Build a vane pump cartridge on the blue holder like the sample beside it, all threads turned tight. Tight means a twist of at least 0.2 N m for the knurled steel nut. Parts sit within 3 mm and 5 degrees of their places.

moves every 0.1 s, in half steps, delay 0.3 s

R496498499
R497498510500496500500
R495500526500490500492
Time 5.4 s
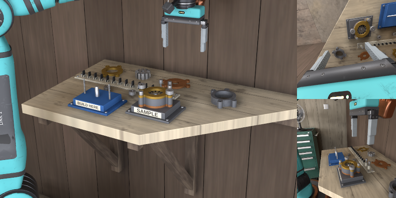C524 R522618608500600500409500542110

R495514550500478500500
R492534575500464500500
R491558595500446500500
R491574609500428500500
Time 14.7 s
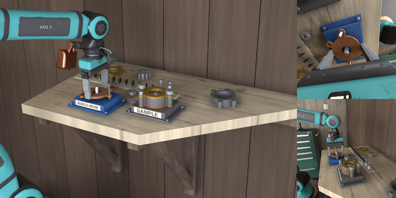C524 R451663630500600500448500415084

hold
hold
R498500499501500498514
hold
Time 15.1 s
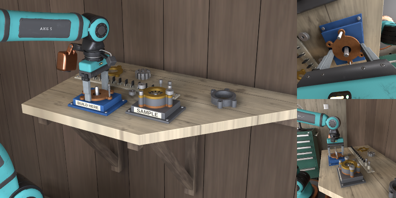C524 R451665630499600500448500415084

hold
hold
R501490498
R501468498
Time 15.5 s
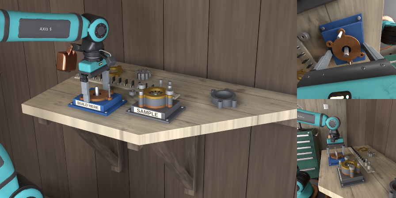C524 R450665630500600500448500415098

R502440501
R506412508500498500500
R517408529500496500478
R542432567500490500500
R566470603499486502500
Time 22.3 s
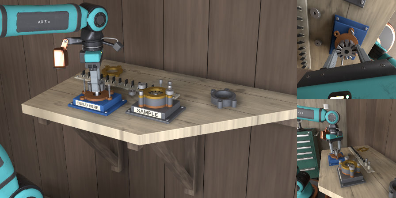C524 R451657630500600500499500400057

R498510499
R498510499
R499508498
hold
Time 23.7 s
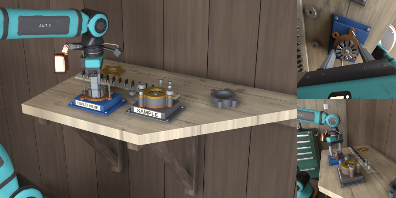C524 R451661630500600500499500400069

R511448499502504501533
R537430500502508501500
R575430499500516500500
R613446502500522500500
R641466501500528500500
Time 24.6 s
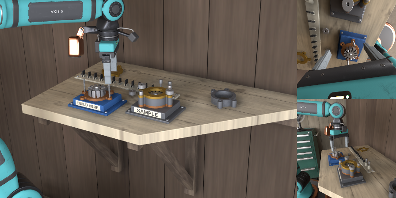C524 R467648630500600500488500401102

R660494499501544498500
R662494500501544498500
R661496502501544498500
R659494501499544498500
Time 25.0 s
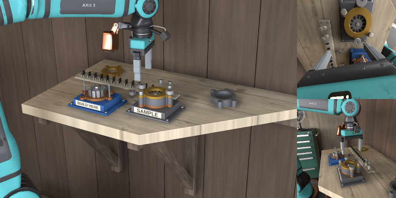C524 R493646630499600500466500406102

R659494501499542498500
R657502501499540498500
R653518502501538498500
R636544501501534498500
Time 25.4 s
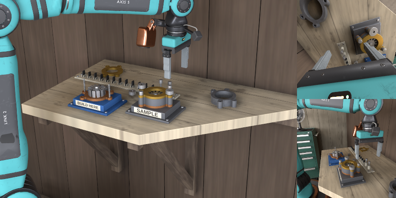C524 R520646630499600500443500418102

R610570501501528498500
R575584499501522498500
R542586499501516498500
R516568500501512498500
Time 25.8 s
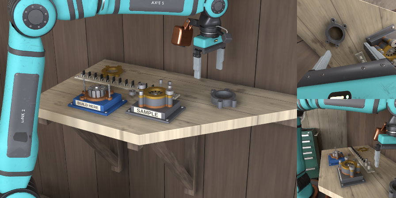C524 R547648630499600500426499433102

R504540499
hold
hold
hold
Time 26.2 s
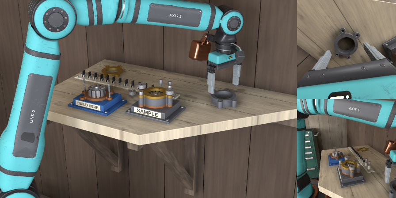C524 R557663630500600500419500441102

R496510499
R496522501
R498530501
R498526499
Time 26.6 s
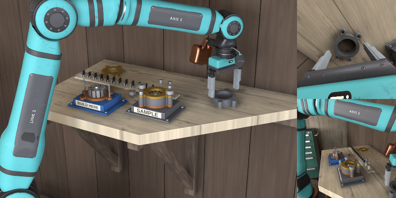C524 R557665630500600500418500443102

R498518499
R496510499
R498504499
R498500499
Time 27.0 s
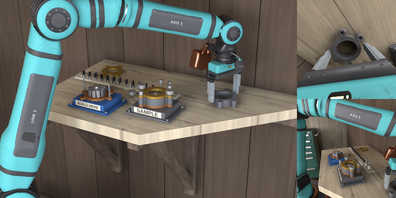C524 R557670631500600500418500442102

hold
hold
R498498499500500500468
hold
hold
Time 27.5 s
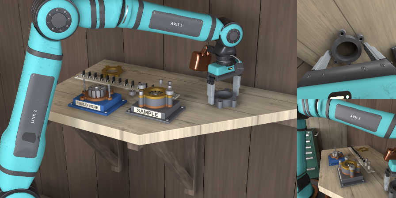C524 R557671631500600500418500442102

hold
R496494499
R496476499
R496450499500502500500
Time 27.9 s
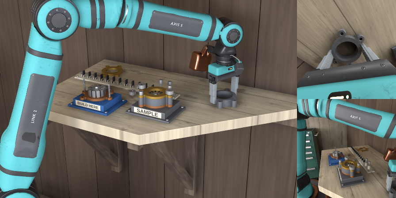C524 R557671631500600500418500442083

R490414499500510500500
R478384498500522500500
R445376498500538500500
R410386496500550500500
R372416497501560498500
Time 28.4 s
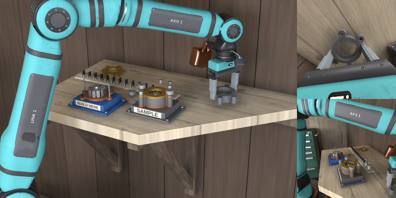C524 R557666631500600500417500444084

R352448497500566500500
R341474497500572500500
R339488496500576500500
R338492496500580500500
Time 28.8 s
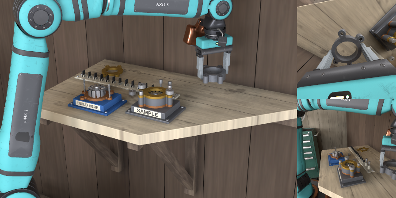C524 R545648630500600500406500467084

R338494496500582500500
R338494496500582500500
R337494498500582500500
R337494498502580501500
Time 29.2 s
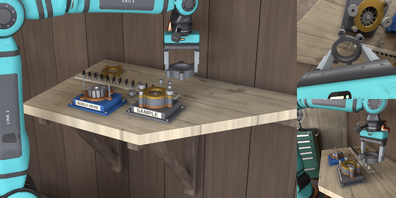C524 R518645630500600500401500510084

R338494496502576501500
R339494496502570501500
R341496497500564500500
R356500496500554500500
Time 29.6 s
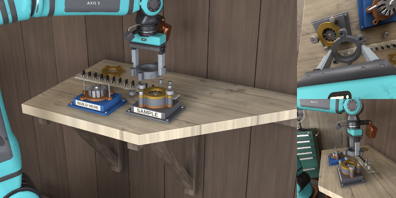C524 R491645630500600500417500555084

R375504495500542500500
R405512497500530500500
R432516498501520502500
R463512500
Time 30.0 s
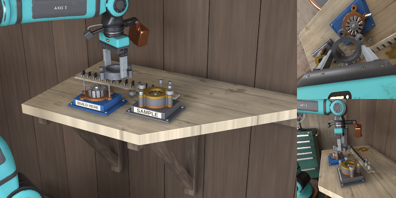C524 R464645630501600500444500583084

R484504500
R496498499500500500500
hold
hold
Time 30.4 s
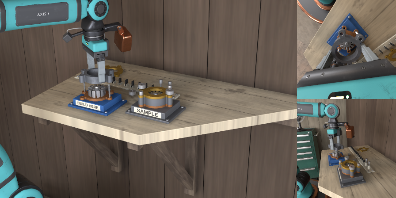C524 R451648630500600500457500590084

hold
R501496498
R501498498
R501502498
R501506498
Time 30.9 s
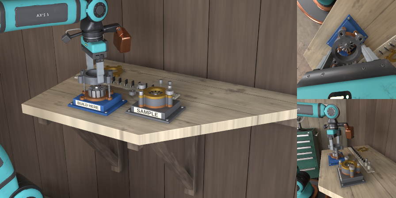C524 R451649630500600500457500590084

R499508498
R499510498
R499508498
R499508498
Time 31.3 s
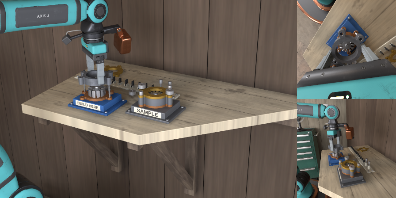C524 R451650630500600500457500590084

R499508498
R499510498
R499510498
R499510498
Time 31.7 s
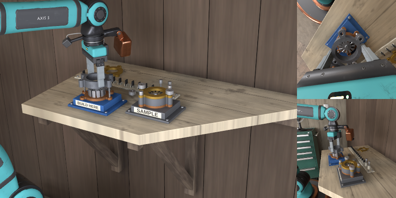C524 R451652630500600500457500590084

R499508498
R499508498
R501510498
R501510498
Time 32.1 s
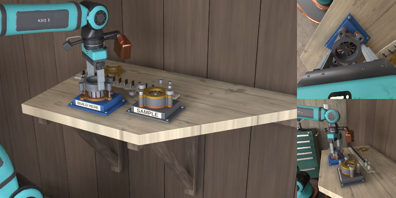C524 R451655630500600500457500590084

R499510498
R499510498
R499508498
R499508498
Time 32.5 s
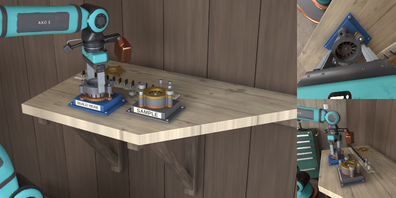C524 R451658630500600500457500590084

R499508498
R499508498
R499506498
hold
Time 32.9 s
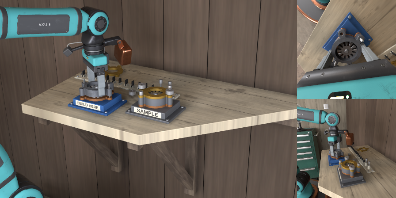C524 R451660630500600500457500590084

hold
hold
R501498498500500500514
hold
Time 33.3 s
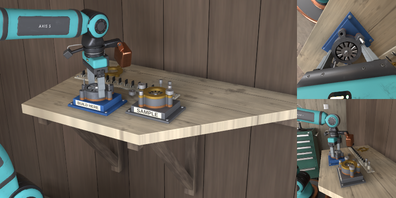C524 R451662630500600500457500590084

hold
hold
R498496499
R498478499
R498454501
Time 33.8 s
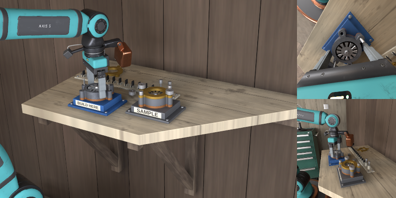C524 R451661630500600500457500590098

R493430517500496500500
R487418542500490500460
R474438582500478500460
R462466616500470500460
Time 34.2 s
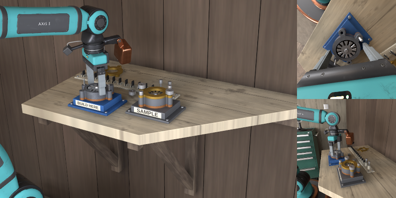C524 R451657630500600500457500590098

R454498641499460502460
R451512650499456502460
R451522652501454502481
R451524652502454501500
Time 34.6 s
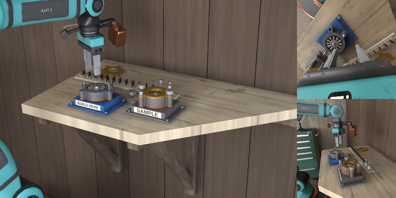C524 R447648644501600500446501584045

R452530649502456501500
R454540639502460501500
R461554614502468501500
R471566583502476501500
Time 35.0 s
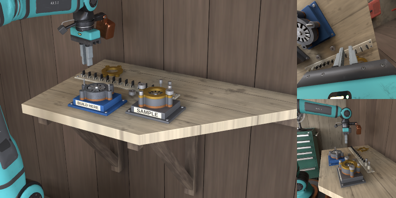C524 R439651670500600499426501567015

R483566547
R492558521
R499538504501498502500
hold
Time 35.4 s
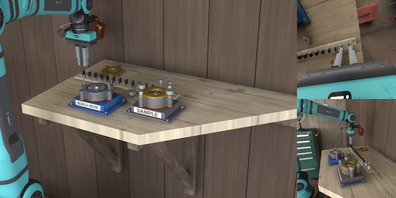C524 R433660689501600499415501552015

R501504498
hold
hold
hold
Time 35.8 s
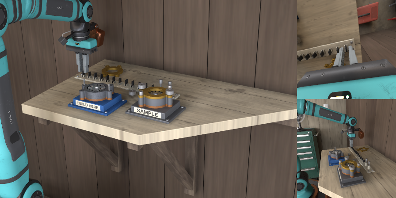C524 R433667690500600500414500551015

R501498498501500498485
hold
hold
R499498498
R499486498
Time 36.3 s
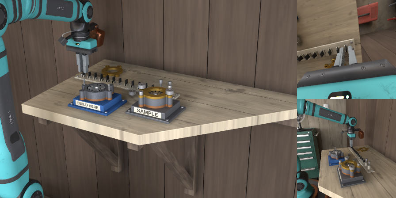C524 R433667690500600500414500551003

R499466498
R501438490500492500500
R507414473500480500500
R516410440500462500500
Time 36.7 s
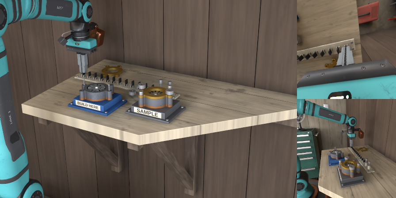C524 R433666690500600500414500551003

R528422402500444500500
R535446371500428500500
R542470352500416500500
R543486348498412499500
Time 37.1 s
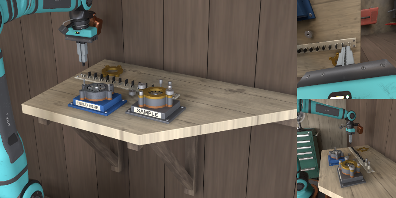C524 R434653684500600500408500539003

R543496348498414499500
R539502355498422499500
R535506369498436499500
R529512394498452499500
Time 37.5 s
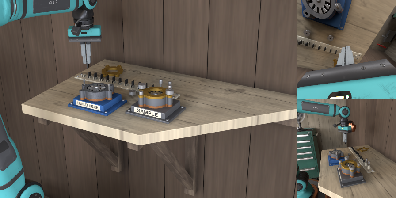C524 R441648660500600501400500492003

R521520421498468499500
R514520450498480499500
R507514473
hold
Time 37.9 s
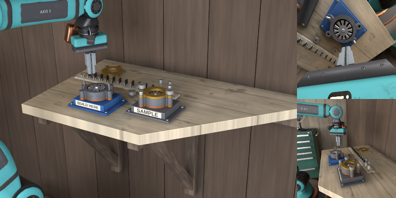C524 R446649640500600501410500457003

R501500496
hold
hold
hold
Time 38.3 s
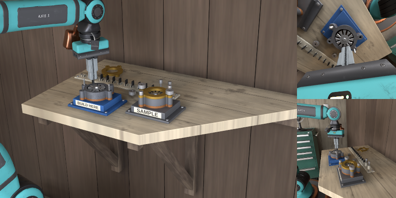C524 R448652635500600500413500451003

hold
R500502500
R500508500
R500510500
hold
R498506499
R499506498
R499510498
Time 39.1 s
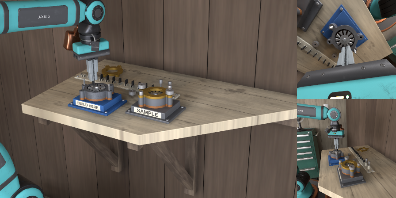C524 R448653635500600500413500451003

R501510498
R501512498
R499512498
R499512498
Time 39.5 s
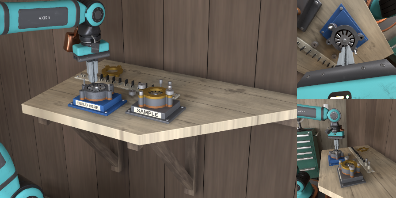C524 R448654635500600500413500451003

hold
hold
hold
R499498498500500500512
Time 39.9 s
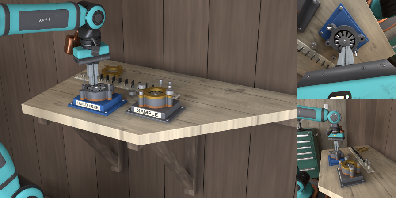C524 R448657635500600500413500451003

hold
hold
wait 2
R498490506500504500500
R498476514500508500500
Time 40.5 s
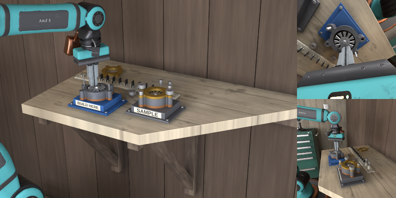C524 R448657635500600500413500451011

R492468539500520500500
R486468567500534500500
R480482598500552500500
R478496620500568500500
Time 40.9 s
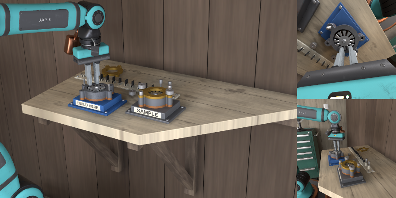C524 R448656636500600500412500453015

R474508634502580501500
R471516639502588501500
R471522637502586501500
R473530631502582501500
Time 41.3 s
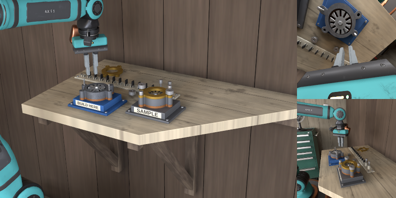C524 R445652650500600499403500477015

R477538616502568501500
R481548592502554499500
R486552560500536500500
R492550531500520500500
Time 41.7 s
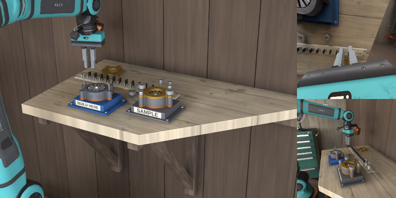C524 R441656673500600499403500526015

R497536512
R499520502
hold
hold
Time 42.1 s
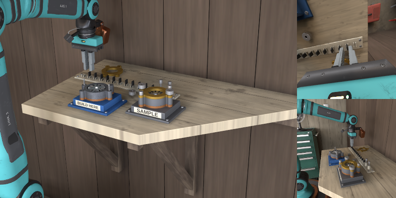C524 R439664686500600499413500550015

hold
hold
R499498498502500501485
hold
hold
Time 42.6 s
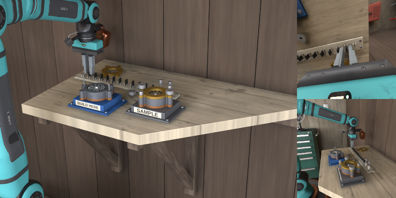C524 R439667687500600500414500551015

hold
hold
R500484500
R501464498
R501436488501510498500
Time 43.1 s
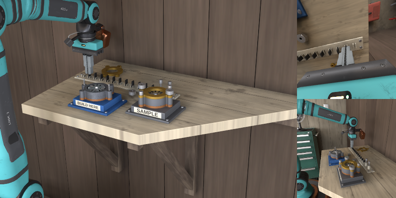C524 R439667686500600500414499551003

R503412472501524498500
R507412442500546500500
R511426412500570500500
R515450392498588499500
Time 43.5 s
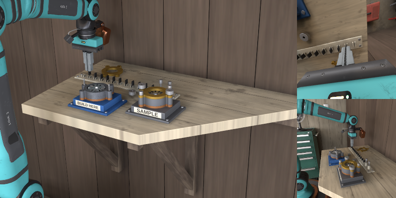C524 R439663686500600500414500551003

R514468386498596499500
R516480388498598499500
R515486390498598499500
R515488390498598499500
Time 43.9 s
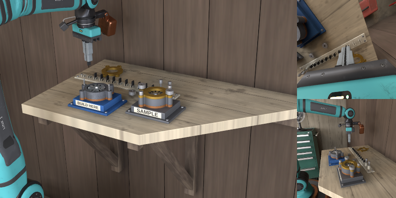C524 R440650674500600501437499578003

R514490388498598499500
R514496388498592499500
R513506390498584499500
R512520408498568499500
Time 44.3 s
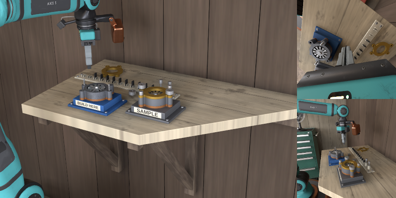C524 R443647656500600500490500599003

R508532432498550499500
R505532460498530499500
hold
hold
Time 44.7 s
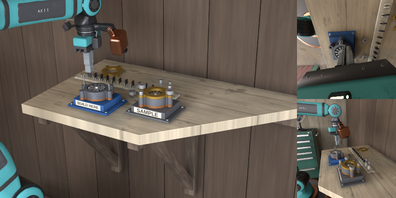C524 R445647638500600500539500592003

hold
hold
R501500498
R501504498
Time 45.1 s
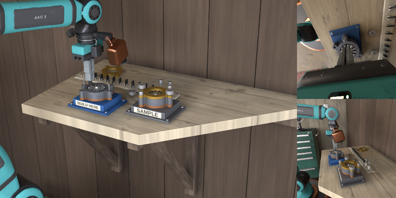C524 R446652633500600500551500586003

R501508498
R501508498
R498506499
R498506499
R498506499
